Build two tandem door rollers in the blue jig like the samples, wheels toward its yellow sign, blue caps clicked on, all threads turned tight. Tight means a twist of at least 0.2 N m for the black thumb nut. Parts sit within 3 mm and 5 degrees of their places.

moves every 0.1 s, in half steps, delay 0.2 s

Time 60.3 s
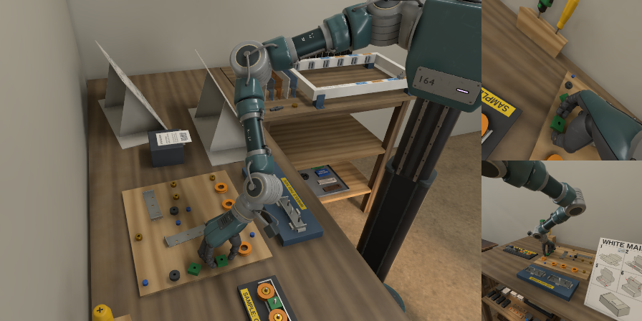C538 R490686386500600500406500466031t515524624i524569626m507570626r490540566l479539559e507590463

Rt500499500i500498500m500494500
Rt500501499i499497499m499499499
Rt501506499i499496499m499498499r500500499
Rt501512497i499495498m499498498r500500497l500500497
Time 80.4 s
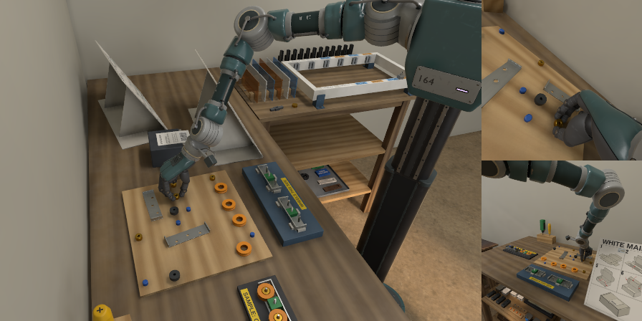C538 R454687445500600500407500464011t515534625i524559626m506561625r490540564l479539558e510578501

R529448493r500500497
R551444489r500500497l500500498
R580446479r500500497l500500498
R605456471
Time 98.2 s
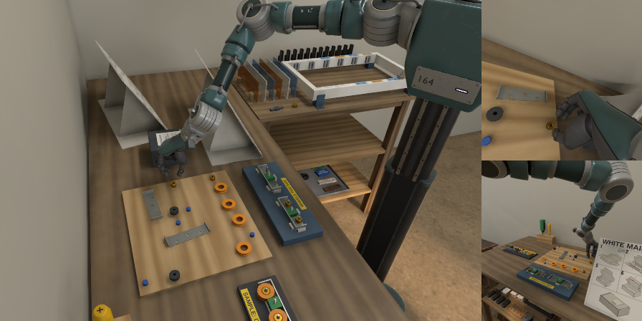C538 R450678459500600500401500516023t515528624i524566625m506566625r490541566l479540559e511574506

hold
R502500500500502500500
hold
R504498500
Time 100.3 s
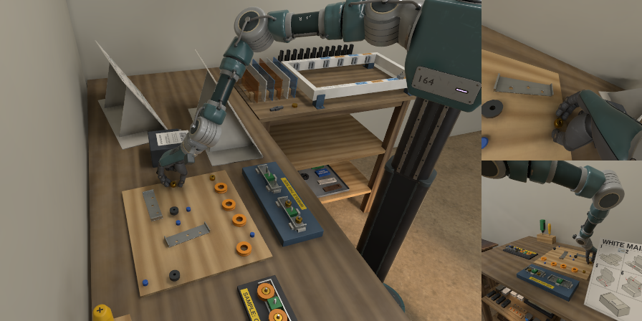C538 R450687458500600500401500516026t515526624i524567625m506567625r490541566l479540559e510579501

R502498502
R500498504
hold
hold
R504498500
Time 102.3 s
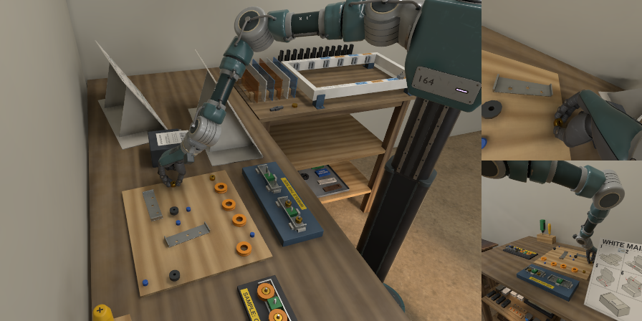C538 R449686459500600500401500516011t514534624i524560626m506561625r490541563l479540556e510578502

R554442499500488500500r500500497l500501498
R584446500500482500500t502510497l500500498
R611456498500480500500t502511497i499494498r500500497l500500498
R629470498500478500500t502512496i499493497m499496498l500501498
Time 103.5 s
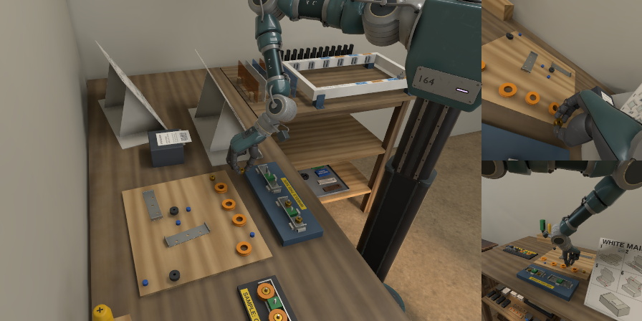C538 R510671458499600500402499479010t515534624i524560626m506560624r490542556l478542551e520565521

R576514499500484500500
R548518498500488498500
R526520498e493516485
R510514499500498500500i498491497r500501499e491506487
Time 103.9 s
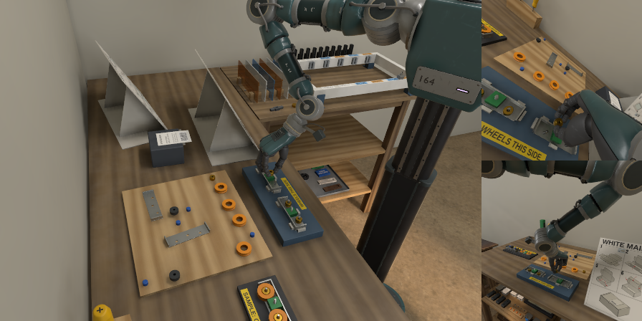C538 R530673458500600500406500466010t515534624i524560626m506560624r490542556l478542551e518571518

Re497502494
hold
hold
R500504502
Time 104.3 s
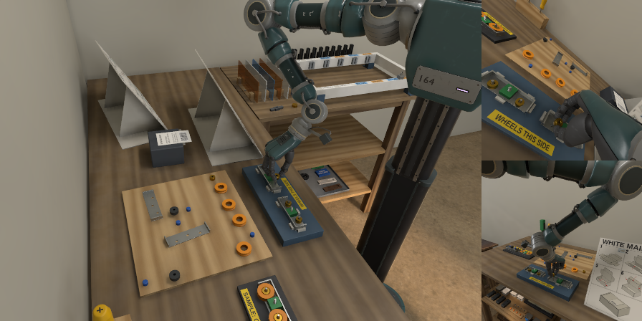C538 R531675457500600500406500465010t515534624i524559626m506560624r490543556l478542551e517572516

R498508502
R500510500
R502510498
R502510498
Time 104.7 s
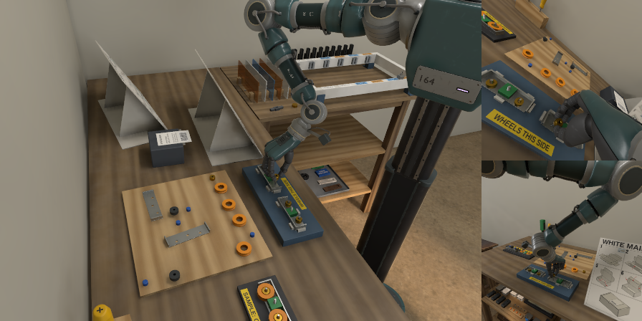C538 R530676458500600500406500465010t515534624i524559626m506560624r490543556l478542551e517573516

R502512500
R502512500
R502512500
hold
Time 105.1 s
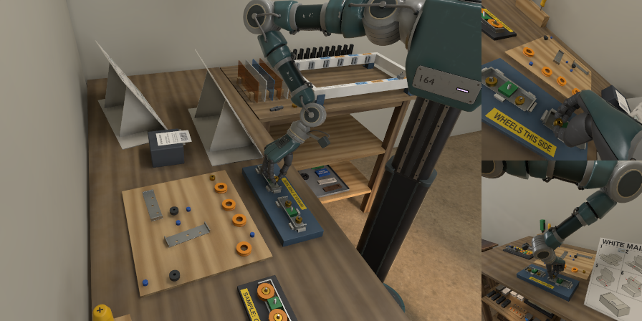C538 R530679458500600500406500465010t515534624i524559626m506560624r490543556l478542551e517575515

hold
hold
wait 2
R500500498
hold
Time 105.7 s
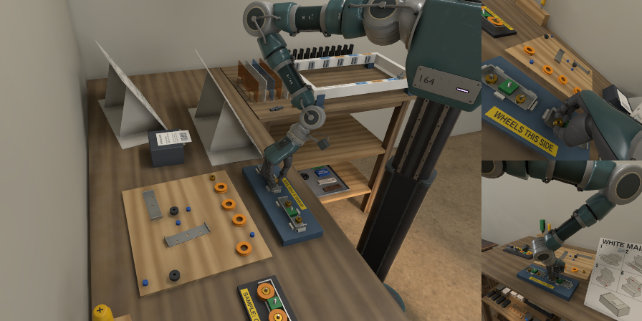C538 R530680458500600500406500465010t515534624i524559626m506560624r490543556l478542551e517575514

hold
R502500500
hold
Rt502508498i498493498m500498500
Rt501503499i499498499m500499500
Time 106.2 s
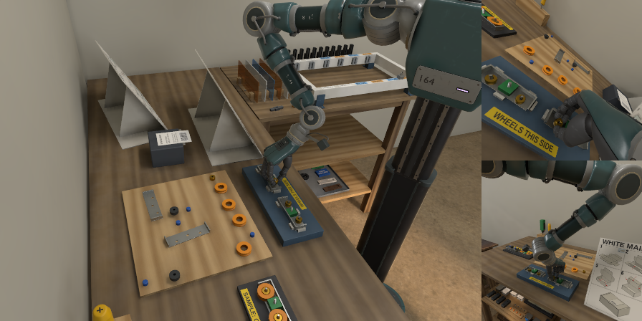C538 R530680458500600500406500465010t515534624i524559626m506560624r490543556l478542551e517575514

Rt500499500i500501500m500501500
Rt500499500i500501500
Rt500498500i500502500m500502500
Rt500498500i500502500m500503500
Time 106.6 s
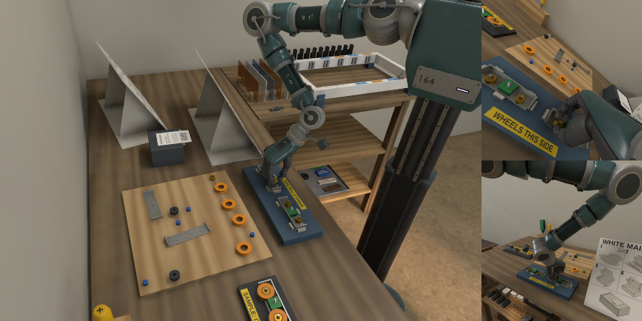C538 R530680458500600500406500465014t514532624i524561626m506561625r490543556l478542551e517575514

Rt500496500i500504500m500504500
Ri500505500r500499502l500499502
Rt501498500i500503500r500498506l500499503
Rr500499505l500499503
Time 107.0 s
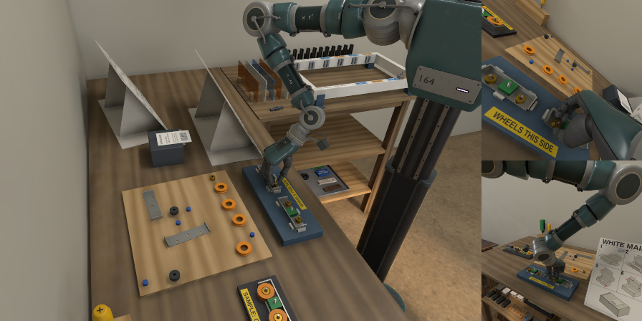C538 R530680458500600500406500465019t514529624i524564626m506564625r490543556l478542551e517575514

R502498500i500501500r500500504l501498503
R502484500r500500502l501498503
R498468500r500500502
R480458502502500500500r500500502
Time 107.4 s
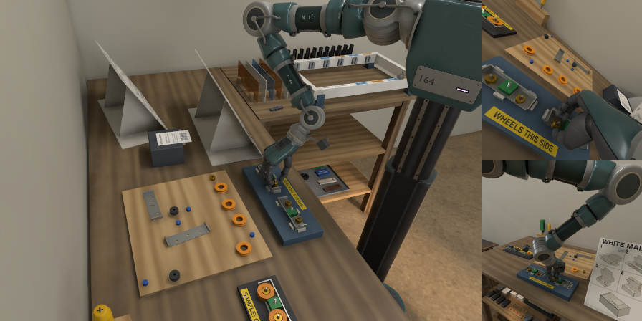C538 R530680458500600500406500465022t515528624i524565626m506565625r490541561l478539555e517575515

R453462508r500500502l500500502
R420476517504500502500r500500502
R394488522506500503500m501501501
R379496525510500503500r500500501l500500501
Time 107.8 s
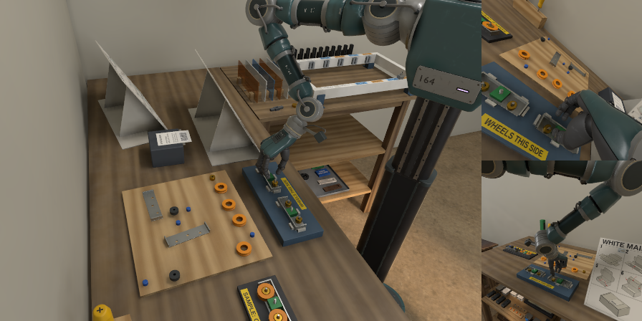C538 R523672459500600501406500465022t515528624i524566626m506565625r490541564l479539558e520565521

R375498525510500505500r500499501l500500501
R382502521510500505500
R392506520510500505500
R412516516510500505500
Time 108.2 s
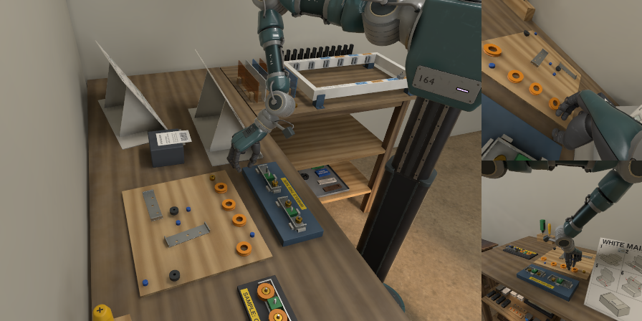C538 R498672465497600507406500465023t515528624i524566626m507566626r490541565l478538559e522560524

R435524512508500505500
R463526507506500503500
R486524503504500502500
R498514502
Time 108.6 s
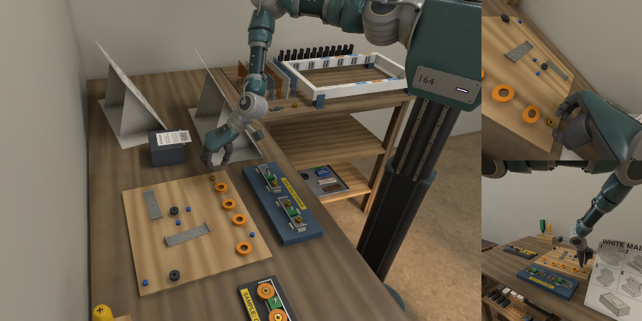C538 R481676468495599513406500465023t515528624i524566626m507566626r490540566l478539559e520564522

hold
hold
hold
hold
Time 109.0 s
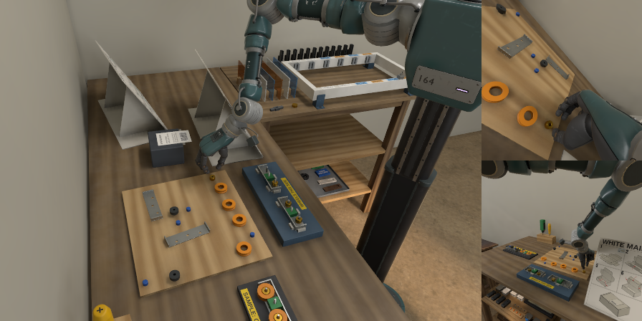C538 R480678468495599514406500465023t515528624i524566626m507566626r490540566l478539559e519565520

R504514498t500498500i500501500m500501500
R504530498
R502538498
R502532498
R502524500
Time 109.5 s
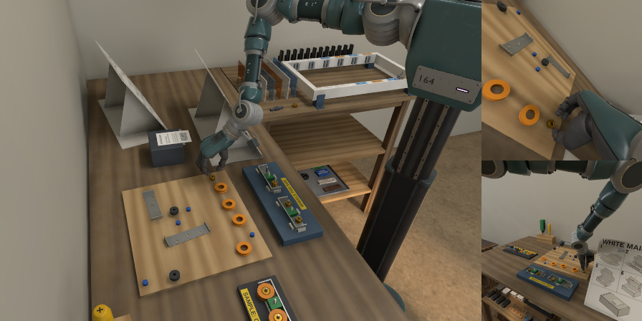C538 R480683468495599515406500465025t515526624i524567626m507567626r490540566l478539559e518568518

R504516500
hold
hold
hold
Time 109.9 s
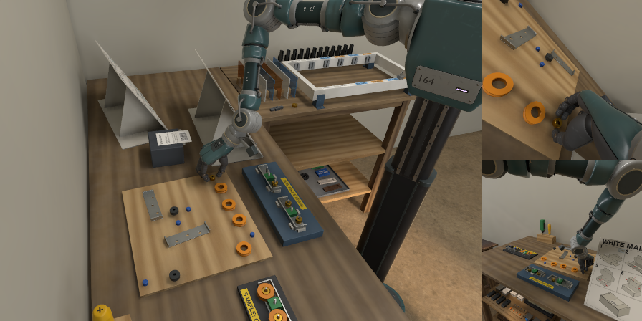C538 R480687468494599514406500465025t515526624i524566625m507567626r490540566l478539559e517570516

Rt500504500i500497500m500496500
Rt500506500i500494500m500494500
R504502498m500494500
Rt500505500i500493500m500494500
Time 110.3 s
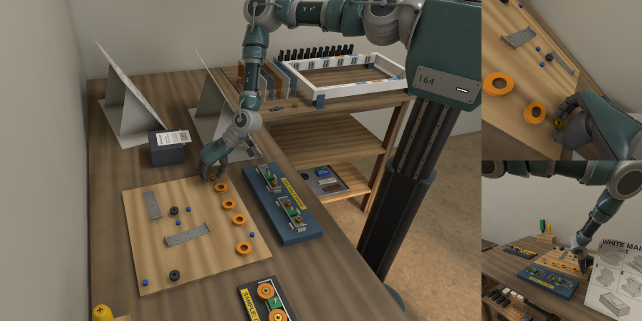C538 R480687468494599514406500465021t515529625i524565626m507564626r490540566l478539559e517570516

Rt500505500i500493500m500494500
Rt500500499i500493499m500498499
Ri500492499
Rt500505499i499497499m499496499
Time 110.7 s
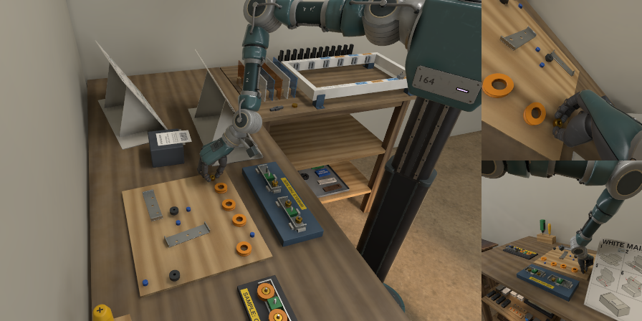C538 R480687468494599514406499465013t515532625i524559626m507559627r490540566l478539559e517570516

Rt501511498i499497499m499494499r500500499l501501499
Rt502516496i499495498m499493498r500500497l501501497
R504500502i499494498
R504488500t501514496m500493497r500500497
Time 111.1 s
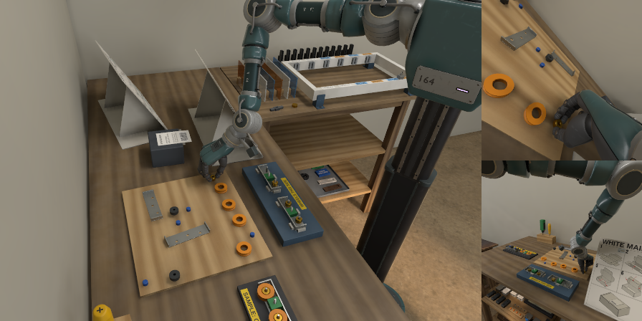C538 R480687468494599514406499465010t515533625i524558626m506558626r490540564l479539557e517571516

R506470501i498493497r500500497l501501498
R514448499l501501498
R532436503t500513496r500500497l500500498
R564438508t500510498i499495499m500495498r500501497l500500498
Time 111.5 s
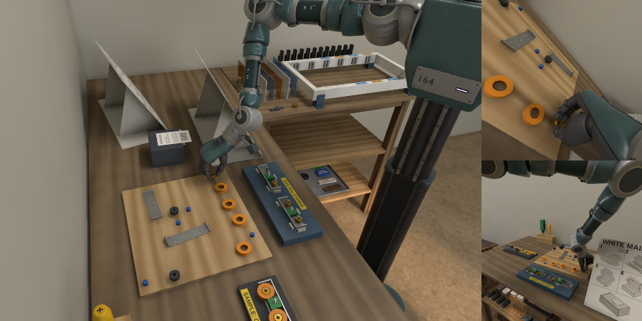C538 R481682468494599514406500465010t516533625i524558626m506558626r490540561l479540555e518567519

R593450512t500510497m500495497l500500498
R615470514t500512496i499494498m500494497r500501497l500501498
R623486515t500513496i499493498l500501498
R619496515t500514496m499493497r500501498
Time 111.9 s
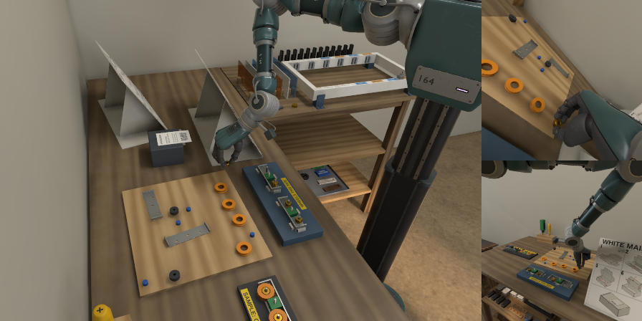C538 R497671470494599514406500465011t515533625i524558626m506558626r490541558l479540553e523559525

R607502514t500513496l500501499
R587508510r500502499
R568516508m500493497
R542520504
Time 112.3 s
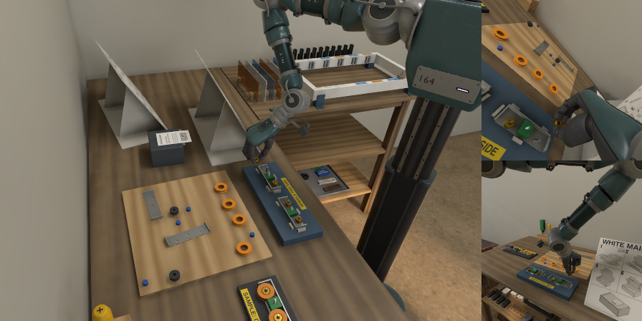C538 R519672473494599514406500465010t515533624i524558626m506558626r490542556l478542551e522561524

R522520502
R508512499502500500500
hold
R502500500
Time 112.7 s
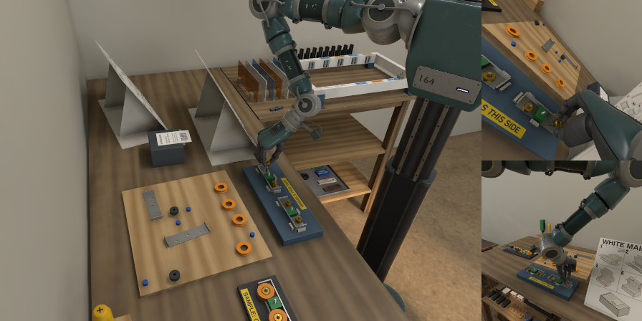C538 R525675474494599514406500465010t515533624i524558626m506558626r490543556l478542551e521566522

hold
R502500500
R500504500
R496508498
R498508498
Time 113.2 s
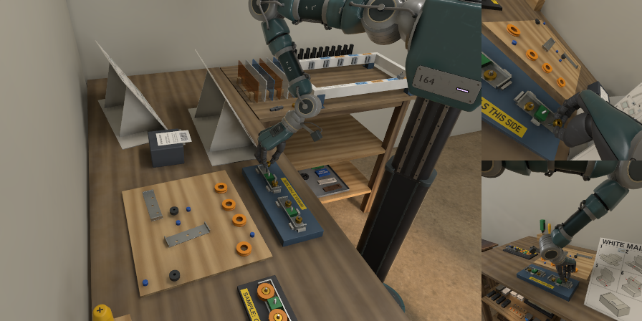C538 R525676474494599515406500465010t515533624i524558626m506558626r490543556l478542551e520566522

R500508498
R502510500
R502512500
R502514500t501511497m500494498
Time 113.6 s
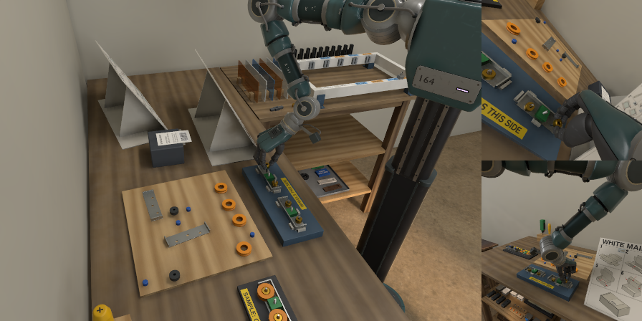C538 R524678474494599515406500465010t515533624i524558626m506558626r490543556l478542551e520568521

R502512500t501510498i498495498m500495498
R502508500
hold
hold
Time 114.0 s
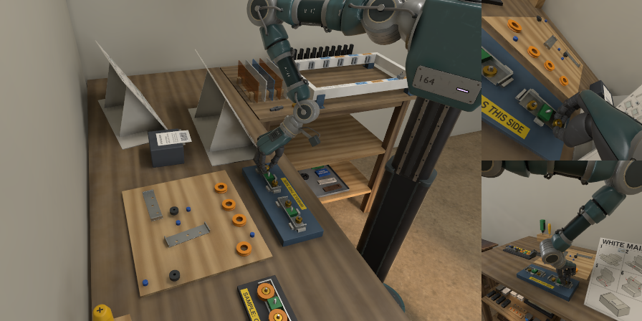C538 R524680474494599515406500465011t515532625i524558626m506558626r490543556l478542551e519570520

hold
Rt500505499i500497499m500498499
Rt499500500i500499500m500499500
Rt500499500i500501500m500501500
Rt500498500i499502500m500502500
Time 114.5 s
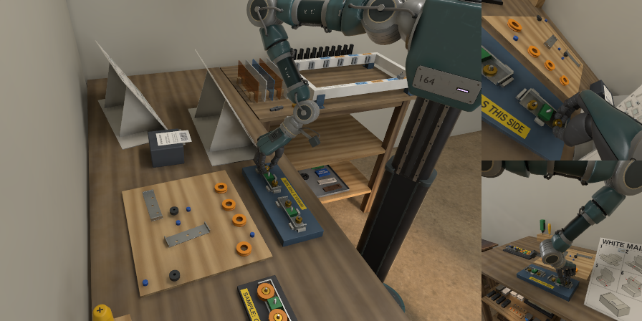C538 R524680474494599515406500465012t515532625i524559626m506559626r490543556l478542551e519570520

Rt500498500i499503500m500503500
Rt500497500i500503500m500503500
Rt500496499i500506499m500506499r500498504l501498502
Rt500498499i500504499r500499504l501497503
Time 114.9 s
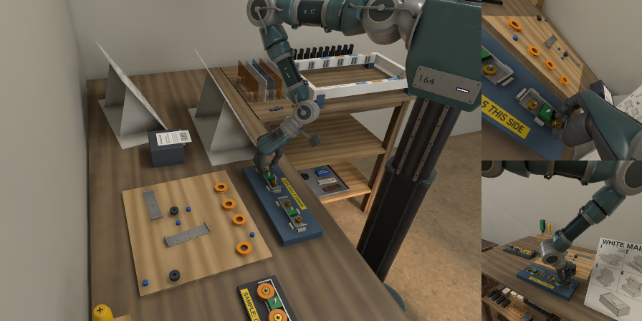C538 R524680474494599515406500465017t515530625i523561626m506561626r490543556l478542551e519570520

Rm500503499r500498507l501498506
Rt500501500i501503501l500499505
R500490498i501503501r499500504
R500474498i501504501r500500502l500500502
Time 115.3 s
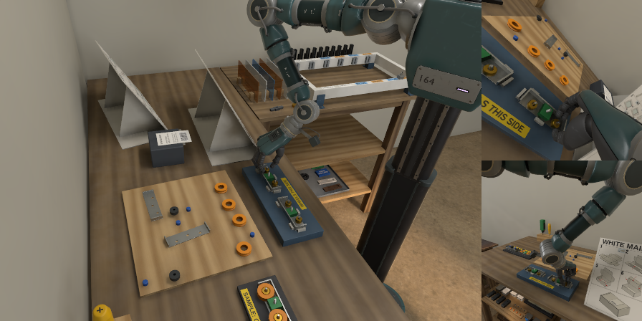C538 R524680474494599515406500465023t515527624i523564625m507566625r490541561l479539555e519570520

R489462491i501502500r500500502l500500502
R466458481498500500500i500499500
R435468466494500497500
R406484455492500497500r500499501
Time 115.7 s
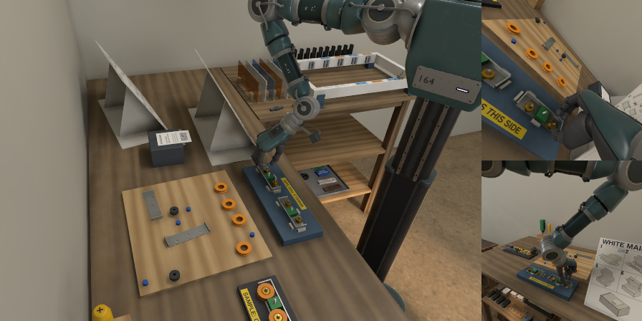C538 R522675473494599515406500465024t515528625i524567626m507566625r490541565l478539559e521564523

R390496448490500495500
R388502446486500495500
R402508451486500497500
R423518461488500497500
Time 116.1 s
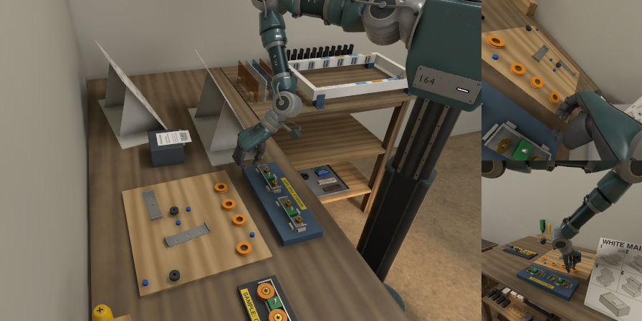C538 R503672464497600509406501465023t515528625i524565626m507566625r490540566l478539559e521562523

R448526473490500497500
R473528488492500499500
R492520497
R502510500
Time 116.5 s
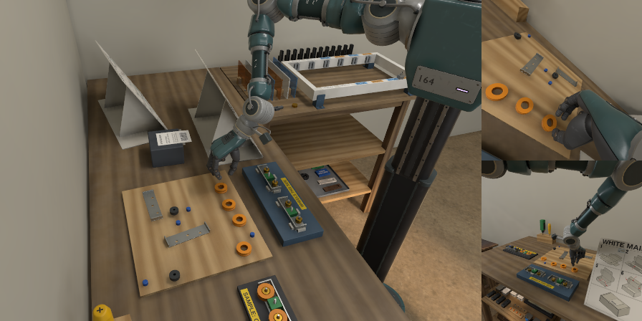C538 R488676456500600501406501465023t515528625i524565626m507566625r490540566l478539559e519566519

R502502500500500500500
hold
R502498500
hold
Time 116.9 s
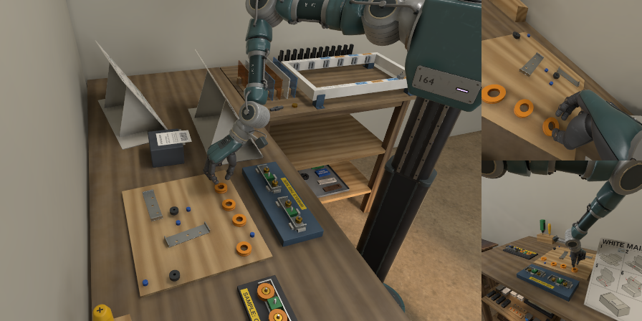C538 R487678456500600500407500464023t515528625i524565626m507566625r490540566l478539559e518567519

Rt500495500i500505500m500505500
Rt500490500i500511500m500510500
Rt500489500i500511500m500511500
hold
hold
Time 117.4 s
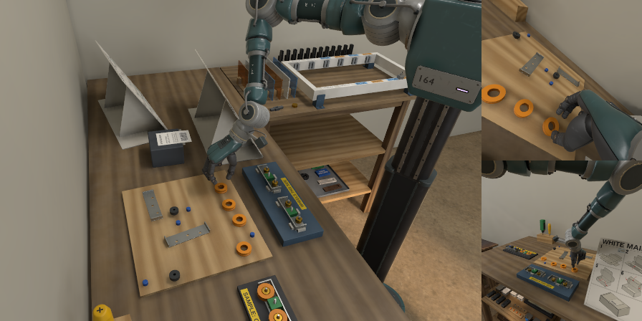C538 R487678456500600500407500464039t515520625i524574626m507574625r490540566l478539559e518567519

hold
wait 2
R502506500
R502520500
R502532500
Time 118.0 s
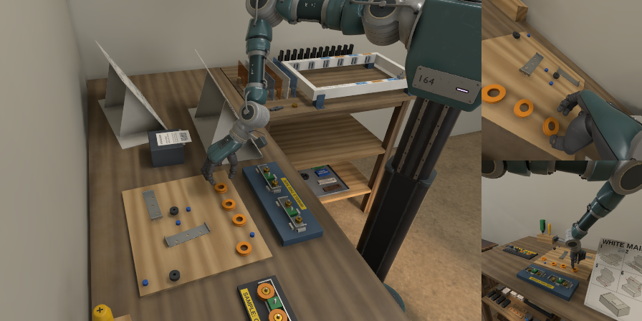C538 R487679456500600500406500465046t515516625i524577626m507577625r490540566l478539559e518567519

R504536500
R502530500
R502520498
R502510498
